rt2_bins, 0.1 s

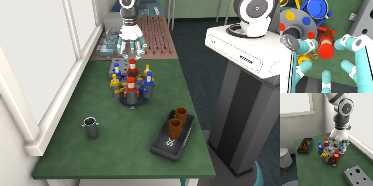R 462 -250 195, 0 0 -100, -84 -54 0, 58, tips 0 -37 147, 35 -12 146, 22 30 147, -22 30 146, -35 -11 147. Base. Camera 730 601 615, -27 -76 -59, -94 35 -3

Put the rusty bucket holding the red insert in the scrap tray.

0 128 128 115 128 128 128 161 128 128 128 128 128 128 128 128 128 128 128 128 128 128 128 128 128 128
